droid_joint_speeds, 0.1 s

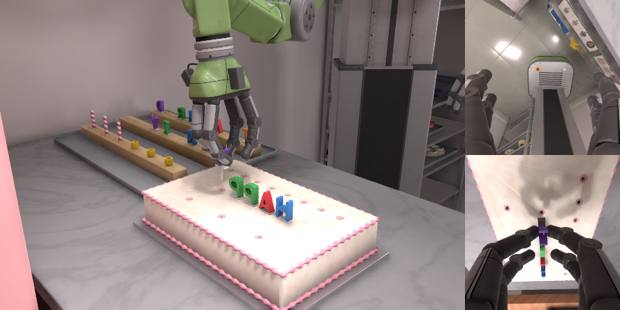R joints 28 32 16 61 140 134 -29, 590 -418 139, 12 12 -98, -70 72 1, 5, tips 18 -10 147, 18 11 147, -18 19 147, -18 -19 147. L joints -20 -45 86 71 120 148 -130, 378 86 160, 0 0 -100, 0 -100 0, 126, tips 18 74 147, 18 -74 147, -18 -74 147, -18 74 147. Torso joints 814. Base. Camera 1308 -376 414, -93 -5 -36, -4 100 -1

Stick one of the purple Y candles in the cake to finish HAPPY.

[0.01, 0.08, -0.06, -0.10, 0.03, -0.03, 0.02, 1.00, 0.000, 0.000, 0.000, 0.000, 0.000, 0.000, 0.000, 0.000, 0.000, 0.000, 0.000, 0.000, 0.00, 0.00, 0.00, 0.00, 0.00, 0.00, 0.00, 0.00, 0.000, 0.000, 0.000, 0.000, 0.000, 0.000, 0.000, 0.000, 0.000, 0.000, 0.000, 0.000, 0.000, 0.000, 0.000, 0.00]
